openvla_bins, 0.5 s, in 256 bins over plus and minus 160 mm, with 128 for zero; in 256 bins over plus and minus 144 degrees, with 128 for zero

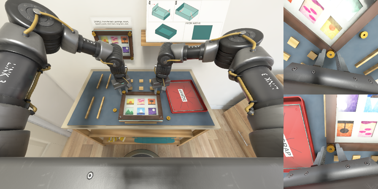R 117 -19 669, 0 61 80, -97 19 -15, 32. L -127 -19 669, 0 61 80, -88 38 -29, 32. Base. Head 0 53. Camera 594, 0 -61 -79

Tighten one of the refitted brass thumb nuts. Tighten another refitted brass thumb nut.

128 128 128 128 98 88 75 128 128 128 128 98 88 75 128 128 128 128 128
